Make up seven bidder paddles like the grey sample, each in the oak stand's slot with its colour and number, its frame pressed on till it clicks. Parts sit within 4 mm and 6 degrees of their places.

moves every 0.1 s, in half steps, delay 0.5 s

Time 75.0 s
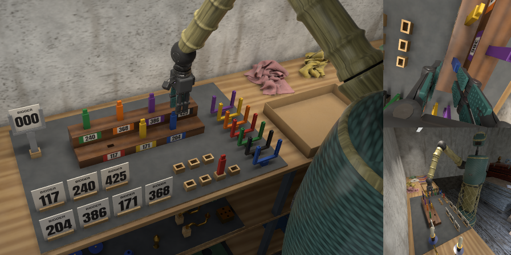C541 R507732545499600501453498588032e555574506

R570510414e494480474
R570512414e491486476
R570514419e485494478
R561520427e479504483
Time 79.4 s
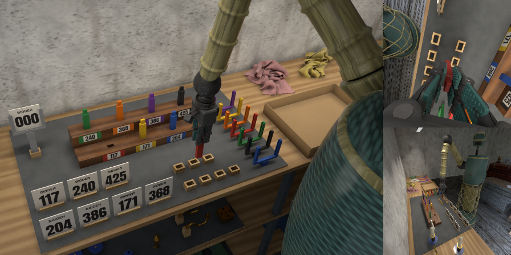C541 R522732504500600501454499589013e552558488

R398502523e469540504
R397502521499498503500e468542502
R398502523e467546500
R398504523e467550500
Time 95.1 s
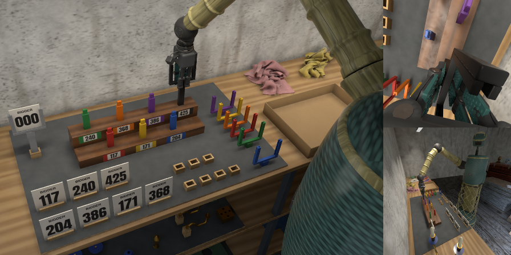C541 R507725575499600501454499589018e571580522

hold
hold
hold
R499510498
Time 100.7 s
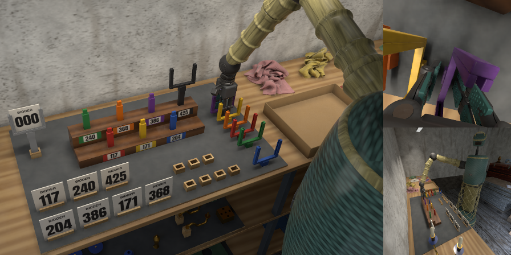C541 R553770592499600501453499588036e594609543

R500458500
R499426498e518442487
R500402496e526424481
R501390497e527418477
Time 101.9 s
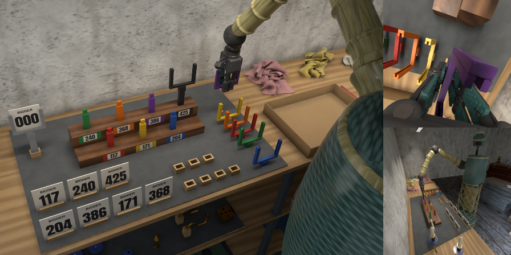C541 R553735592499600501454498589018e602584536

R431428470e471464465
R414452463e451476470
R404470459e440486475
R400482456500498500500e436494477
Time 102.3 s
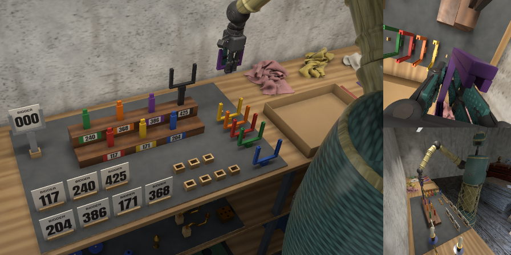C541 R553714592499600501454498589018e609569529

R402486455e436500477
R403486457e438500476
R401484458e438502476
R400484456e438504476
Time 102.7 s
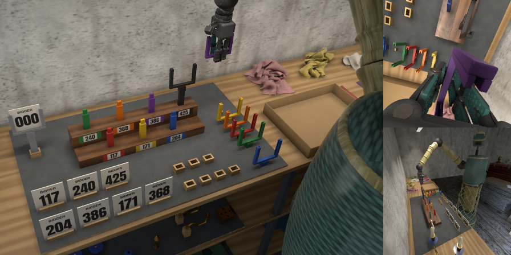C541 R537697585500600501454499589018e603561521

R402486455e437508474
R402488455e437510474
R403496457e438516476
R409516461e436528481
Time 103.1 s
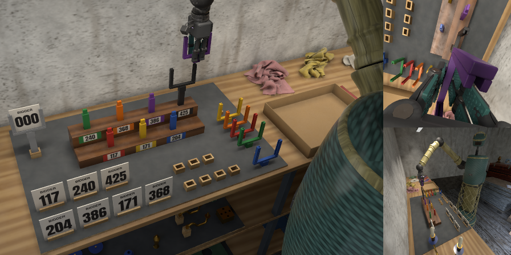C541 R516694576500600501453499588018e589560516

R422542466e437538488
R447570476e445548499
R473592489501500502500e457554511
R489598496e466558518
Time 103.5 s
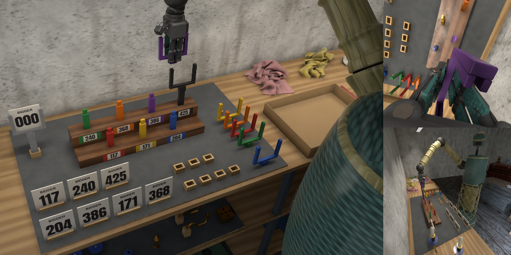C541 R494691566500600501453499588018e574562510

R500590500e475552518
R504568500
R502540499
R501516497
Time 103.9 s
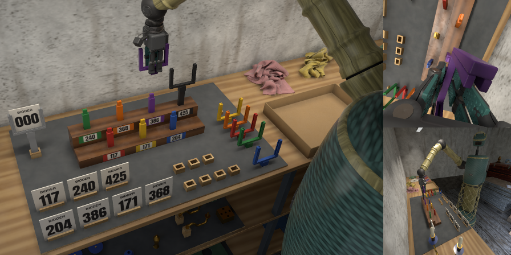C541 R479703560500600501453499588018e560570507

hold
R502498499
hold
hold
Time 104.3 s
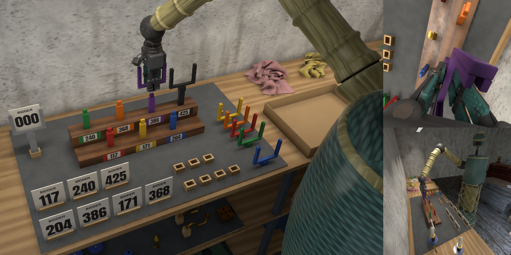C541 R478720560499600501453499588018e554581511

hold
hold
R500500500
hold
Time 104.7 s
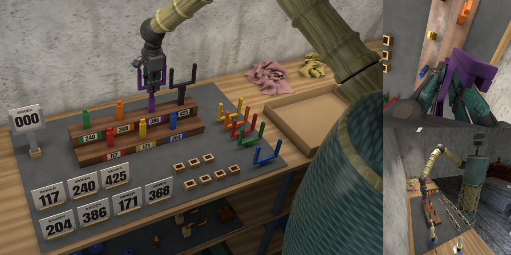C541 R478721560499600501453499588018e553582511

hold
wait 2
R499500498
R499506498
R500512500
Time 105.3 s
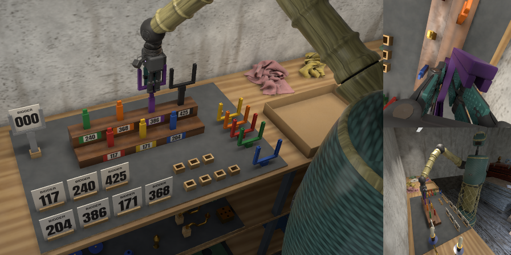C541 R478722560499600501453499588018e553583511

R500516500
R500522500
R499530498
R499534498
R499532498
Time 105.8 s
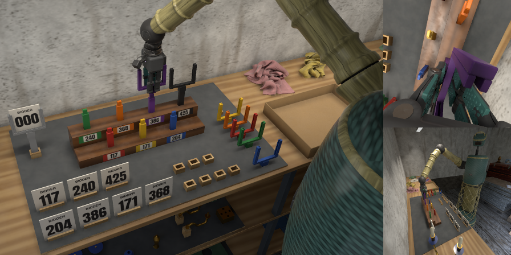C541 R478722560499600501453499588018e553583511

R502534499
R502540499
R501542502
hold
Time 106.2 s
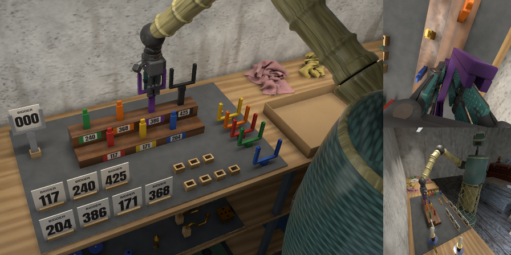C541 R478727560499600501453499589018e551587512

R502524499e504512509
R502506499e509498505
R503490501
R502476499
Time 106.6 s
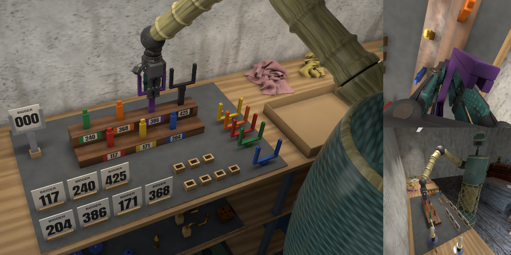C541 R478728560499600502454498589018e550588512

R501472497
R501480497
hold
R500500500
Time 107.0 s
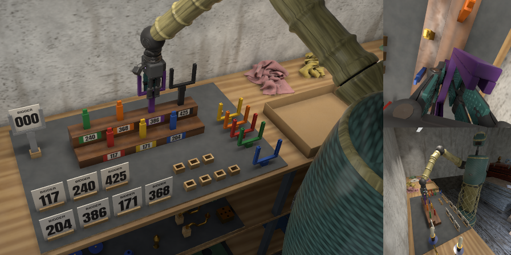C541 R478728560499600502453498588018e551587512

R500500500
hold
hold
hold
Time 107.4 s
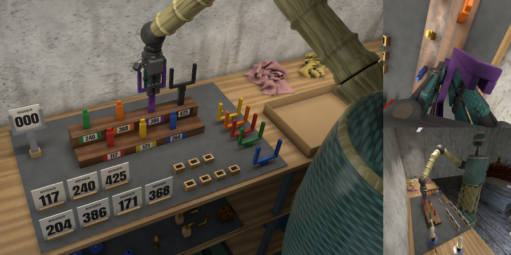C541 R478724560499600501453498589018e553585512

hold
R500508500
R502516499
R502516499
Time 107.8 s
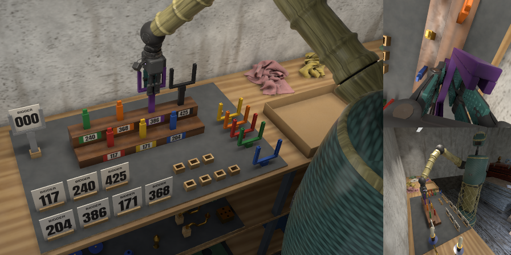C541 R478725560499600501453499589018e553585512

R500510500
R499506498
R499502498500500500518
hold
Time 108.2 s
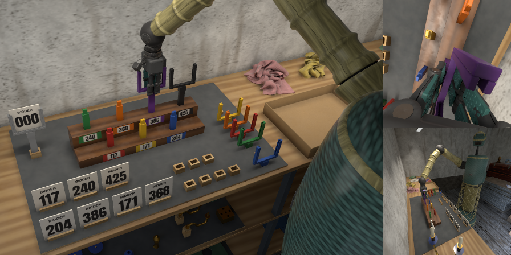C541 R478725560499600501453499588018e552585512

hold
hold
R500496500
R502480499
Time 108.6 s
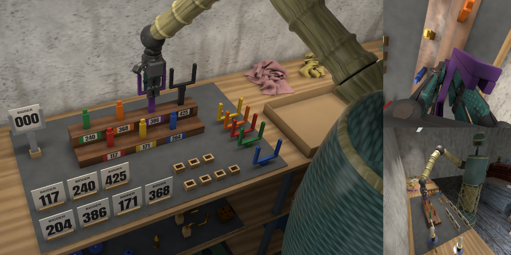C541 R478728560499600501453499589018e552587512

R501460497
R499430498e519458489
R501408497e529446486
R506396499e534438484
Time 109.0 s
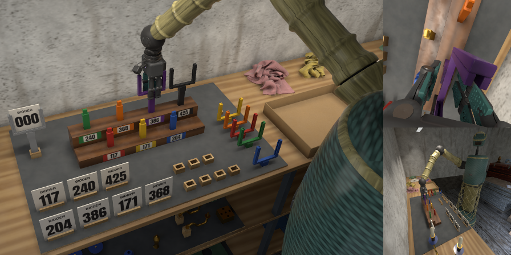C541 R478728560499600501454499589036e552587512

R518402500e537440485
R541422503e547444491
R566448505e556448498
R587478508e562456506
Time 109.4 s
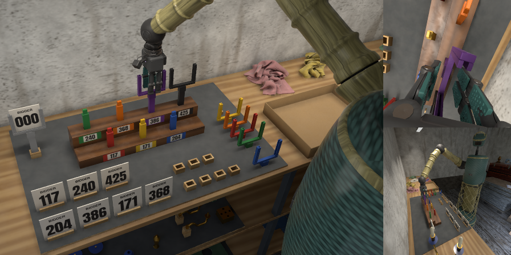C541 R478720560499600501454499589036e554581511

R601500508e564466514
R604514509e562474515
R604518509e560480516
R605518506501500497500e560482514
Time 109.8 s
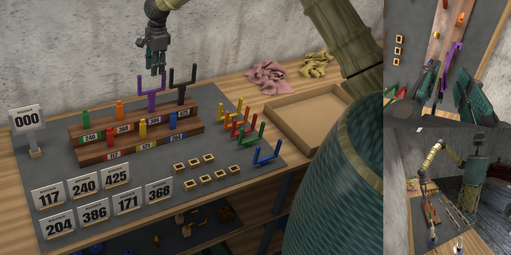C541 R483699560499600501454498589036e563568508

R605518506
R603518507
R603518507
R604518509e564492514
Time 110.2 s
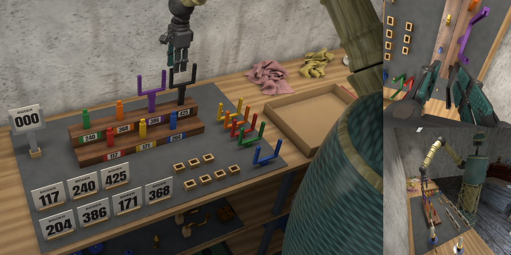C541 R503698562498600501454498589036e577559510

R604520509e565494516
R603524507e558498515
R598532507e550504517
R587550506
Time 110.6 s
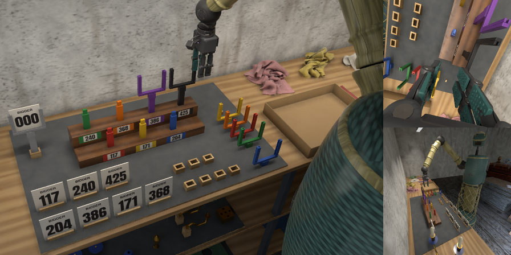C541 R526702564499600501454498589036e590556513

R571568505
R548586504
R525598502e476560542
R509598500e468566541
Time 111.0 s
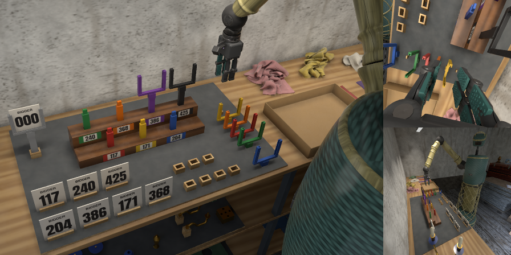C541 R549707566499600501453498588036e605554516

R502586499
R499560498
R499536498
R499516498
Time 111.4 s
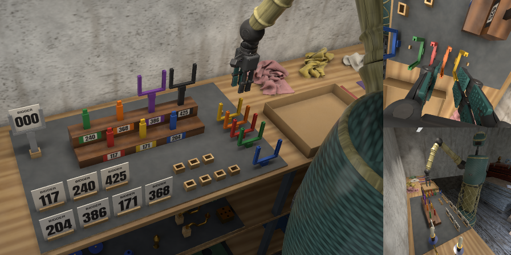C541 R565721567499600501453499588036e608561523

hold
hold
hold
hold
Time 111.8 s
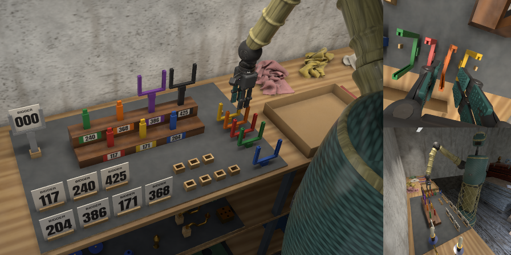C541 R566740568500600501453499589036e602573530

hold
R499522498
R499550498
R499578498
R500590500e475574532
R502590499
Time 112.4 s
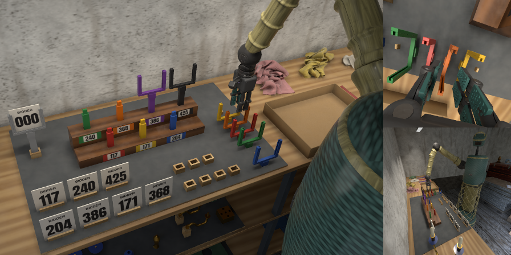C541 R566742568499600501453499589036e601575531

R502578499
R499550498
R499522498
hold
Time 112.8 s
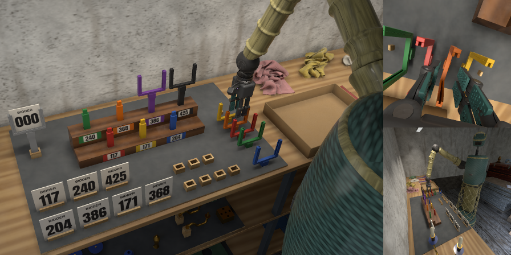C541 R566752568500600501453499588036e596583534

hold
R499498498
R499500498500500500464
hold
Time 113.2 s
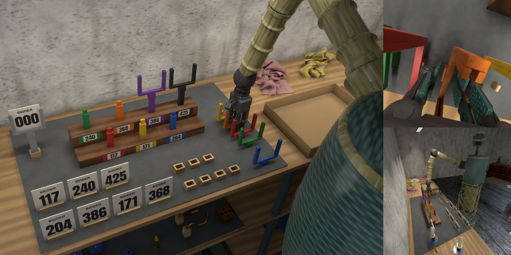C541 R566769568500600501454499589036e592597539

hold
hold
R499494498
R499478498
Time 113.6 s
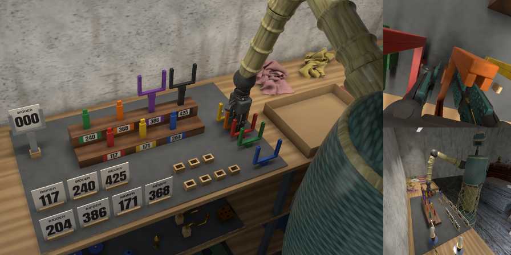C541 R566770568499600501454499589036e591598539

R499458498
R501428497
R502400499e537420474
R497388499e543414469
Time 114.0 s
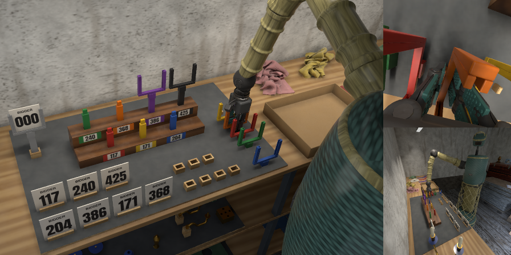C541 R566770568499600501454499589017e591598539

R495390498e539416464
R478396495e523424460
R456404490
R432420486
